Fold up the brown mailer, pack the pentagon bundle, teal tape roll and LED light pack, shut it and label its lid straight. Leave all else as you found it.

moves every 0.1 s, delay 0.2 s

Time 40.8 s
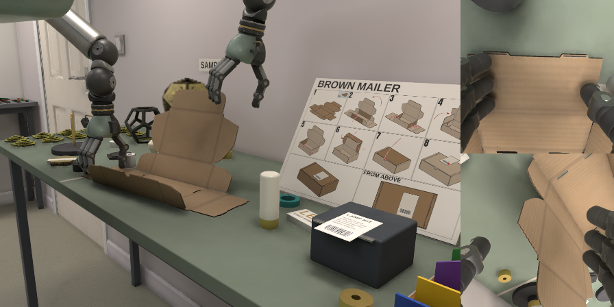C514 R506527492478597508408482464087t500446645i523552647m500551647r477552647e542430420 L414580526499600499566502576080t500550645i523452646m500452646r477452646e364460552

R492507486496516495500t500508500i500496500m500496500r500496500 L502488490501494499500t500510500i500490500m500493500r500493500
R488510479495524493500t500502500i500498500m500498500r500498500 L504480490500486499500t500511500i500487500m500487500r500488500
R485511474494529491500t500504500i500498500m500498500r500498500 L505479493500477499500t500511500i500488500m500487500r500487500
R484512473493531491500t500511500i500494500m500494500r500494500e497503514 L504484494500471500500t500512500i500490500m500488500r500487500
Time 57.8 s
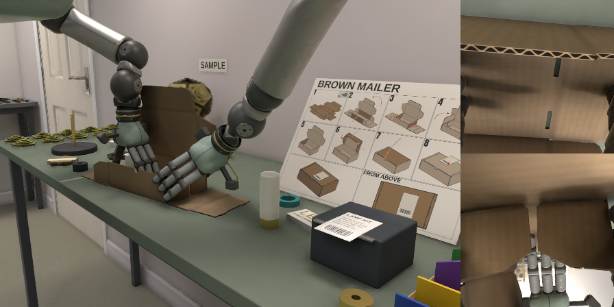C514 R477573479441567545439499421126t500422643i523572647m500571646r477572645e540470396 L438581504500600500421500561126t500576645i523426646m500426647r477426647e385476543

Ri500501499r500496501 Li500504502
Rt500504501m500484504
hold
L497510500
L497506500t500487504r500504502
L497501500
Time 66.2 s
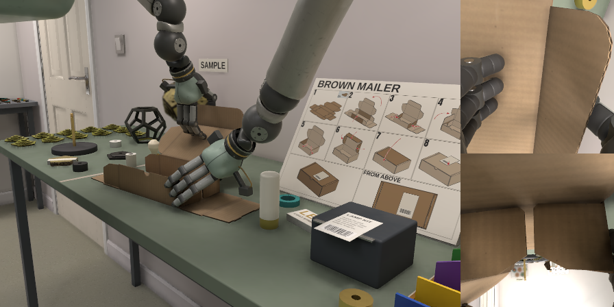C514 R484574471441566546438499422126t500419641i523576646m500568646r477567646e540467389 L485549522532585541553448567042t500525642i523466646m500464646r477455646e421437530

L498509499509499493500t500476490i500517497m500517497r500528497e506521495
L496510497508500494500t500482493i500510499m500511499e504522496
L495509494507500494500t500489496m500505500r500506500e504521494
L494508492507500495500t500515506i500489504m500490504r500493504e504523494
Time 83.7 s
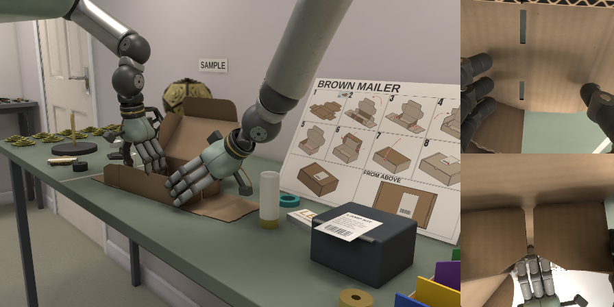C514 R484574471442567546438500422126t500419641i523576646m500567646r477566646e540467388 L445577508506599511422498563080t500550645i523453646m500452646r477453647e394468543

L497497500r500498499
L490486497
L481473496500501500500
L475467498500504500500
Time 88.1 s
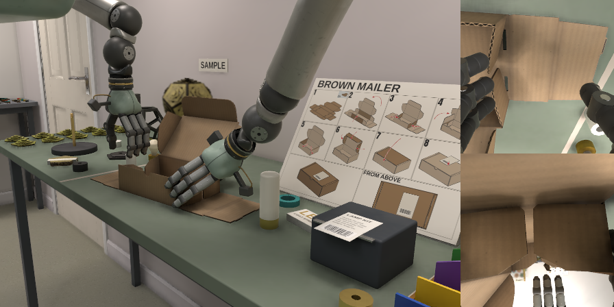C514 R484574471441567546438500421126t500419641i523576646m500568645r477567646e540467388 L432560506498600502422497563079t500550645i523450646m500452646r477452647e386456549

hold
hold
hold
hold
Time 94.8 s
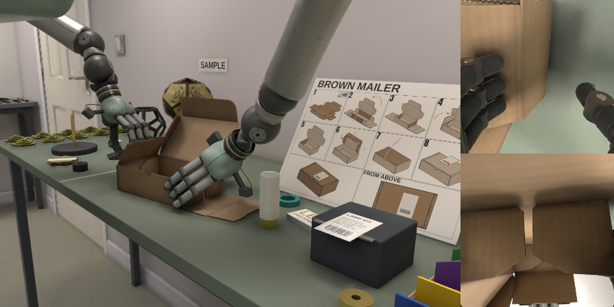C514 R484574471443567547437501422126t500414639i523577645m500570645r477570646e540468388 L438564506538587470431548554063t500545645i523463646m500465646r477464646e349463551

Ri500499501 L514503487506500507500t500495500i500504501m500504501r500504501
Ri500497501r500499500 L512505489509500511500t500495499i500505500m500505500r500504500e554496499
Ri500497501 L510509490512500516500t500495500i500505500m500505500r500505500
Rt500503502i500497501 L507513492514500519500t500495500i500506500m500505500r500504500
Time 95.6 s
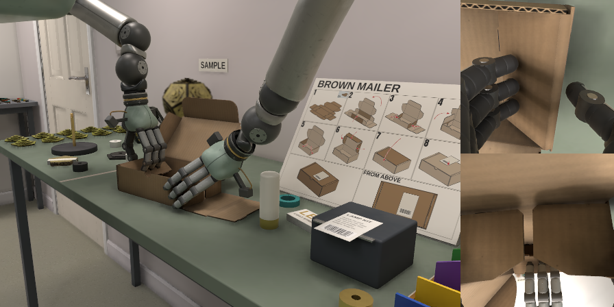C514 R484575471442567547437501422126t500413639i523575646m500572645r477571645e540468388 L447571499505600496422506562042t500536645i523475647m500476646r477476646e391464546

Rt500503502r500500501 L493510504510500512500t500495500i500499500r500499500e538499474
L492507506506500507500t500495500
Rr500499501 L494503504501500501500t500495500
Rt500503502 L496500502498500497500t500495500
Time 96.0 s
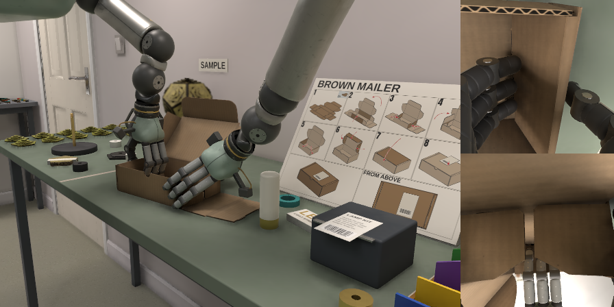C514 R484575471442567547437501422126t500415639i523574647m500572645r477572645e540468388 L445576500484598512423480561039t500531645i523477646m500474646r477474647e412464534

L497500502496500494500t500495500
Rr500497501 L497499501494500492500t500495500
L497498501493500491500t500495500
L497498502493500491500t500495500
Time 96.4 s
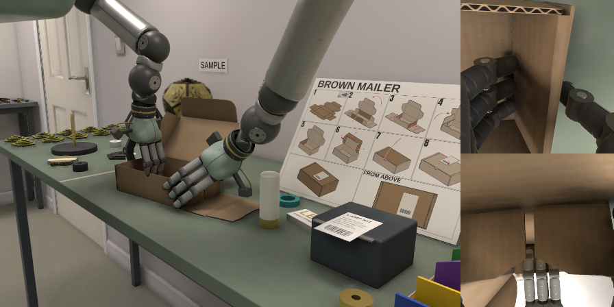C514 R484574471442567547437501422126t500415640i523574647m500572645r477573646e540468388 L444576501489599508422486561034t500525645i523475646m500474646r477474647e409464536

Rr500497501 L496499502493501491500t500495500i500501500
L496499502493501491500t500495500
L497499502494500492500t500495500
Rr500497500 L497500501495500494500t500495500
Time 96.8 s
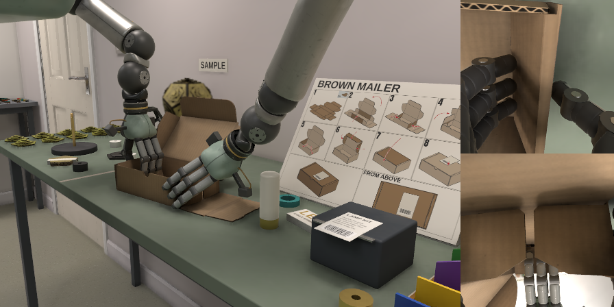C514 R484574471442567547437501422126t500415640i523574647m500572645r477572646e540468388 L443576501502600498422503562029t500520645i523473647m500473646r477474647e397464543

Rt500502501 L498500501t500495500
Lt500495500
Lt500495500
Rr500498501 Lt500495498i500505499m500503500r500503499
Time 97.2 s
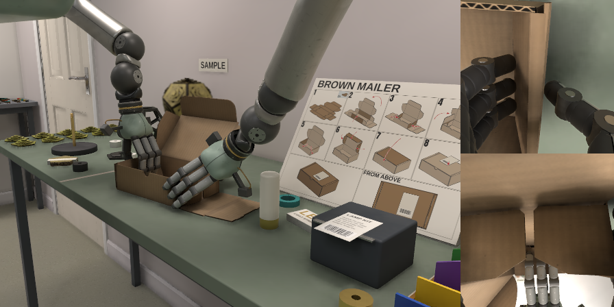C514 R484574471442567547437501422126t500415640i523574647m500572645r477570645e540468388 L443576502509599492422512562024t500515645i523473647m500473646r477474647e388465547

Lt500487493i500510497m500508498r500509498
Rt500501500 Lt500478488i500516495m500514496r500514496
Rr500498501 Lt500478487i500515495m500513496r500514496
L500499499500500499500t500481490i500512496m500511497r500511497
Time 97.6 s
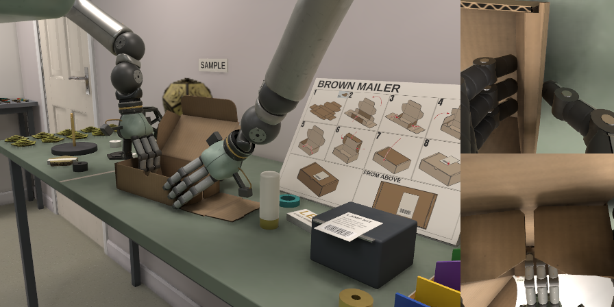C514 R484575471442567547437501422126t500415640i523574647m500572645r477571645e540468388 L443576502509599493422512562016t500511643i523476646m500476646r477477646e387464547

L501499498t500485492i500509497
L501500498500500500500i500509498
Rr500499501 L501502498501500502500i500510498r500508498
L501504498503500503500t500484492m500508498
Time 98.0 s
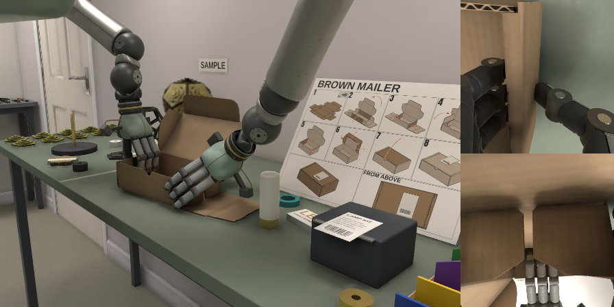C514 R484575471442567547437500422126t500415639i523574647m500572645r477571646e540468387 L443576502509599493422512562004t500504641i523482645m500483644r477483645e387465547

L501505498504500504500e520501492
L500505498504500505500t500483491i500510497e522500491
L500504498504500506500
L500506498504500505500
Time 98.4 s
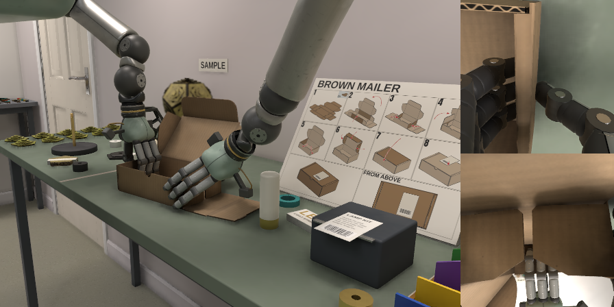C514 R484575471442567547437500422126t500415639i523574647m500572645r477571646e540468388 L443578502504600497422505562004t500505642i523483645m500483645r477484645e392465545

Rt500502502 L500507498504500504500
L500507498503500503500t500481489i500510497m500508498r500508497
Rt500503502
L499507498501500501500
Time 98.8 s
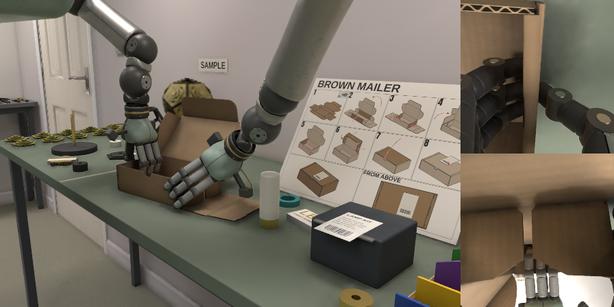C514 R484575471442567547437500422126t500414639i523574647m500572645r477571646e540468388 L443578502497600502421496562003t500505642i523484645m500484644r477484644e399465542

Rt500505502
Rt500504502
Rt500504502r500498500 Lt500489495i500505499m500504499r500505499
L499505498t500499500i500501500m500501500r500501500
Rt500504502 L499504498t500501500i500499500m500499500r500499500
Rt500504503r500499500 L499503499
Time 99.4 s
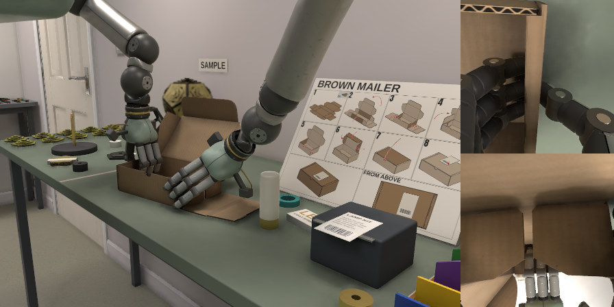C514 R484575471442567547437500422126t500415639i523574647m500572645r477571646e540468388 L443578502497600503421495562003t500505642i523484645m500484644r477484644e401465541

Rt500504503 L499501499t500500499i500499500m500499500r500499500
Rt500505503 Lt500500499i500499500m500498500r500498500
L498497498498500498500t500503500i500495500m500495500r500495500
L497493497495499494500t500503500i500495500m500495500r500495500
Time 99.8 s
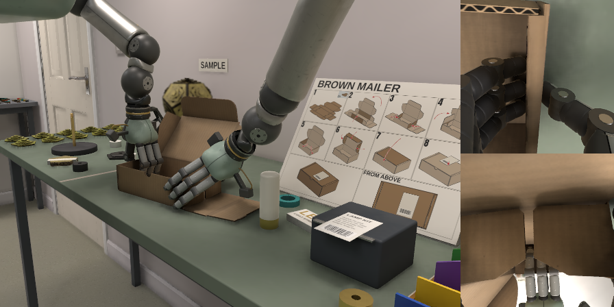C514 R485575471442567547437501422126t500415640i523574647m500572645r477571645e540468387 L443578502496600503422495562007t500508642i523482645m500483644r477483644e401465541

L497489497493499491500t500503499i500496500r500497500
L496487496493499490500i500498500
Rt500503501r500498501 L497489496494499492500t500499499
L499494497496499496500t500497499r500501500
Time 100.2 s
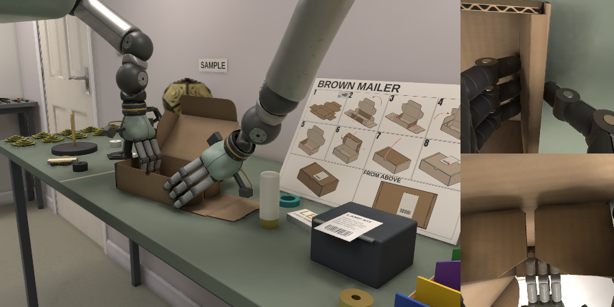C514 R484574471442567547437501422126t500417641i523574647m500572645r477572645e540468388 L443576501503600497421504561018t500513643i523477645m500477645r477478645e394464545

Rr500497502 Lt500504502i500500501m500499502r500496502
Rr500496502 Li500502501m500501502
Li500503501
Rr500495502 Li500499500m500499500r500499500
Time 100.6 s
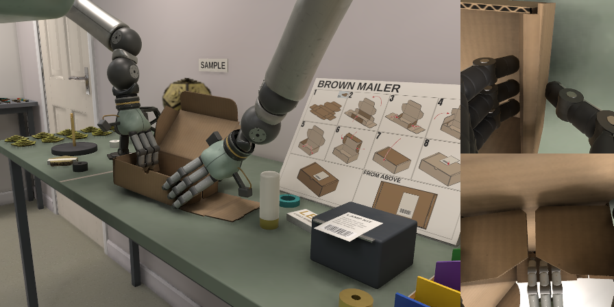C514 R484574471442567547438501422126t500418641i523574647m500572645r477573645e540468388 L442573500511599491421514559022t500516644i523475646m500476645r477477645e386463547

Lt500495499i500500499m500499500r500502500
Rr500494502 L500501501502500502500t500497499i500500499m500499500r500501500
L503502502505500505500t500501500i500501500m500501500r500500501
Rr500494502 L506503503507500508500m500501500r500499500
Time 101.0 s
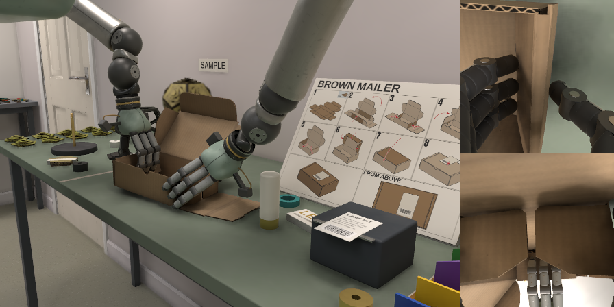C514 R484574471442567547438500422126t500419641i523574647m500572645r477573645e540468388 L443573500511599491421514559026t500519645i523474647m500475647r477474646e386463547

Rr500495502 L508504503508500511500t500502500i500500501m500499500r500498500
L508504503508500511500i500499500r500498500
Rt500503502 L506504504509500511500t500501500i500498500m500498500r500497500
Rt500504502 L504504504508500511500t500503500i500496500m500496500r500496500e536500476
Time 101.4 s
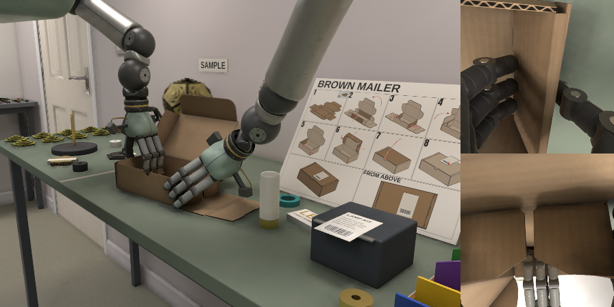C514 R484574471442567547437500422126t500417640i523574647m500572645r477570646e540468388 L445575501499600500420499560028t500521645i523475647m500475647r477474647e399464542

Rt500505503r500498501 L504503503508500510500i500496500m500496500
Rt500506503 L502502503506500507500t500503499i500496500r500498500
Li500498500m500498500r500500499
Rt500506503r500498501 Li500499500r500501500
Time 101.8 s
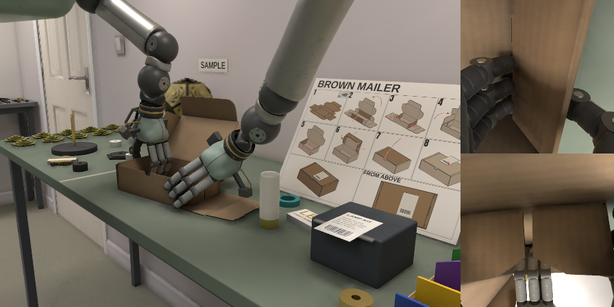C514 R484574471442567547437500422126t500416640i523574647m500572645r477570646e540468388 L448576503483598512422479559034t500524646i523472647m500471647r477470647e414464532

Rt500506503 Lt500499500i500501500m500501500
Rr500498500 Lt500499500
Rt500506503
hold
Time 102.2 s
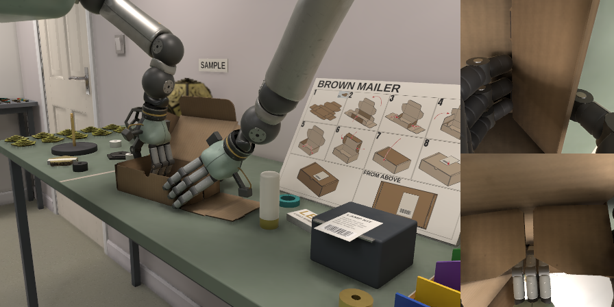C514 R484574471442567547437500422126t500417641i523574647m500572645r477571646e540468388 L448577504481597514423476558038t500525645i523470647m500470647r477470647e416464531

Rt500506503 Lt500498500i500502500m500502500
L499499500t500496500i500505500m500505500
L499499500500500499500t500498500
L498499501i500501500m500501500r500501500
L498498501499500498500t500489496i500505499m500505499r500507499
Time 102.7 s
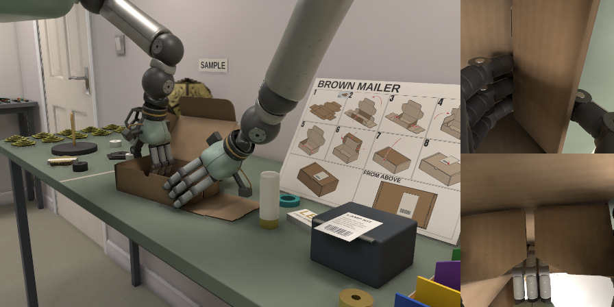C514 R484574471442567547437501422126t500418641i523574647m500572645r477571645e540468388 L448577504481597514422476558034t500524645i523472647m500472647r477470647e416464531

L498498501498500497500t500479491i500510497m500510497r500512497
L498499501497500496500t500476489i500514496m500514496r500514496
L498499500496500494500t500480491r500510497
L499498499494500493500t500482493i500510498m500510498r500510498
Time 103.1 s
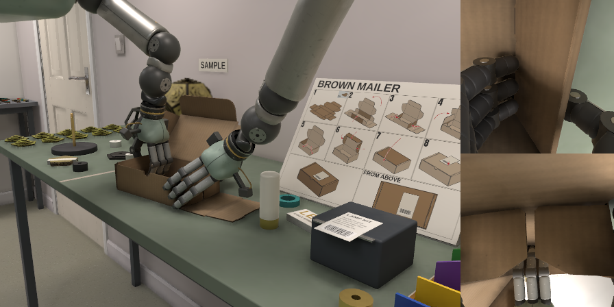C514 R484575471443567547437501422126t500418641i523574647m500572645r477572645e540468388 L447576504484598512422479559021t500516643i523477646m500477646r477477645e414464533

L500497499493500491500t500484494i500508499m500508499
L500497500493500490500i500507499m500507499r500506499
Rr500496502 L500497499493500490500t500485493i500507498m500507498r500507498
L499498499493500490500t500485493i500508497m500508497r500508498
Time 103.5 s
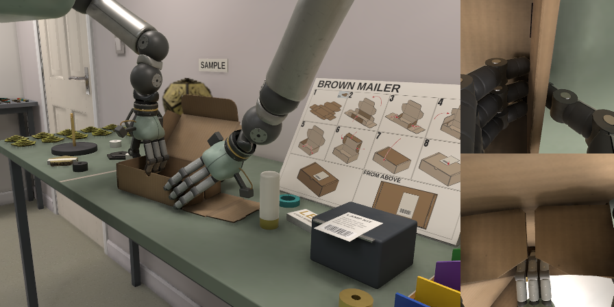C514 R485575470443567547437501423126t500418641i523574647m500572645r477572645e540468387 L446576505494600505420493560005t500508640i523486644m500486644r477485644e405463539

L499498499493501490500m500509497
L500498499494501492500t500485494i500509497r500509497
Rr500495502 L501499499
L501500499m500510497
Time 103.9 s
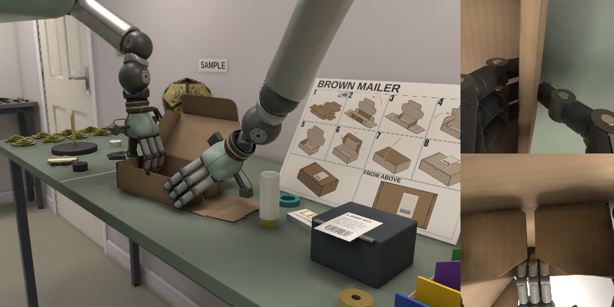C514 R485574471443567547437501423126t500418641i523574647m500572645r477572645e540468387 L446576505507600495420509560003t500507640i523486645m500486645r477486645e391464546

L501499498499500499500i500510496m500510496r500510496
hold
Rr500495502
hold
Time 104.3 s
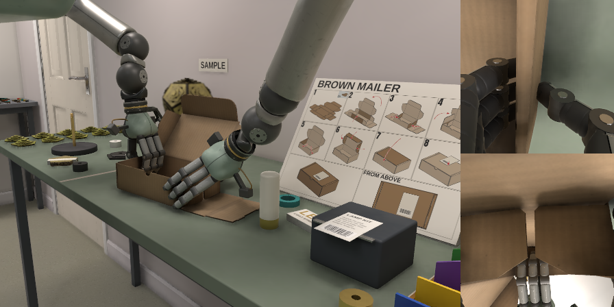C514 R485575471443567547437500422126t500418641i523574647m500572645r477572646e540468387 L445576505509599493421511560003t500507641i523486645m500486646r477485645e388464547

Rr500494502 L501499498
Rt500505502i500504498m500504501r500500502 L502500498500500500500
Rt500504501i500507496m500510497r500507498
Rt500501500i500510494m500512495r500511495 L501500498500500500500
Rt500499499i500510494m500510494r500512493 L500500499501500500500
Rt500499499m500506496 L499500499501500501500
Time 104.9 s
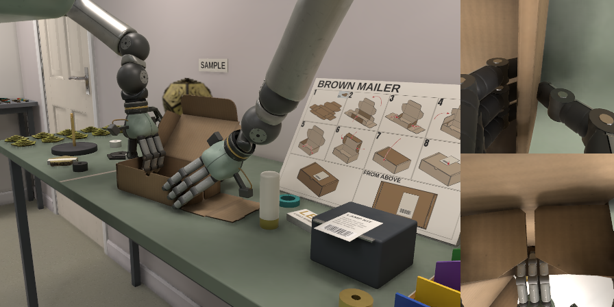C514 R485575471443567547437500422126t500419641i523576646m500577645r477576645e540468387 L446576505509599493420511560003t500507641i523486645m500486645r477486645e389464546

R497498502499499499500r500505497 L498499500
R497495504497499496500r500501499 L496499504
R498492505494498492500 L492500508t500487494m500511495e494494504
R500491504490498487500t500497499 L489500511e491494505
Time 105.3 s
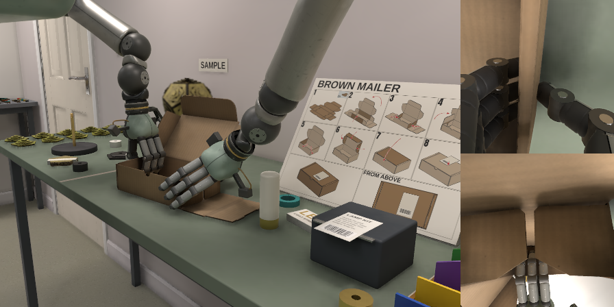C514 R484575471443567546437500422126t500418640i523586640m500586639r477587639e540468388 L446576506507600495420509560003t500507641i523486645m500486646r477485645e390464546

R500490502487499484500t500495498 L488499512
R494487498486499482500t500494497e505487529 L487499512t500486494i500512496m500513495r500512495
R487482495487499483500 L488499511
R479473494492499489500t500497498 L489499510
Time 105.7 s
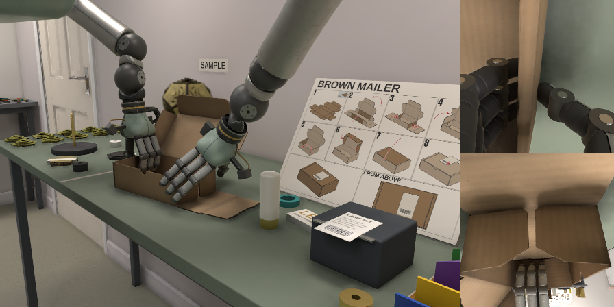C514 R484571472455582535439500421126t500416639i523586640m500586639r477586639e542464393 L442577510507600494420509560003t500507641i523486645m500486645r477485645e385462548

R474469495497500495500t500499499 L491500509
R476472497500500499500t500500501 L492500507
R481479498501500502500t500500501 L494501505
R489488500 L496501503
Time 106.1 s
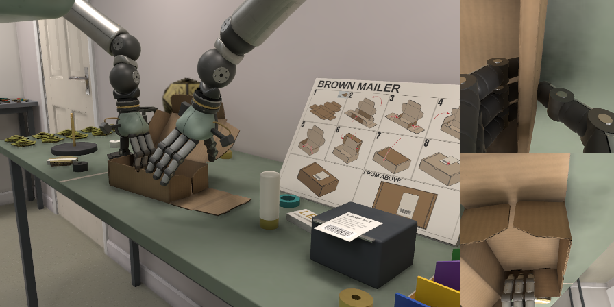C514 R477561470469592524439501421126t500412637i523586640m500586639r477586639e543459402 L437577515507600494420509560003t500507642i523486646m500486646r477485645e380461550

R495496501t500501500 L498501502
hold
hold
R499500500
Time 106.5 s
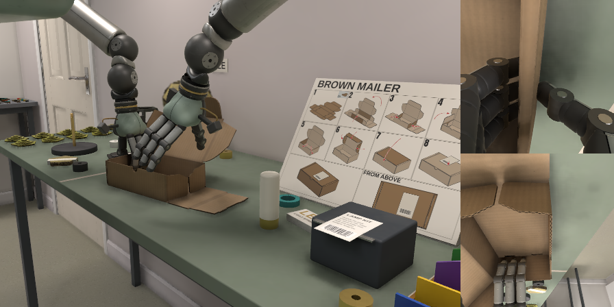C514 R472556470468591525439500421126t500412638i523586640m500586639r477586639e543458403 L436577516507600494420509560003t500506642i523486646m500486646r477485645e378461550

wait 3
R498499500 Lt500487494i500513494m500513494r500513495
hold
hold
R495499500500503501500i500497501m500499500
R491499502500506502500t500503503i500493504m500496503r500496503
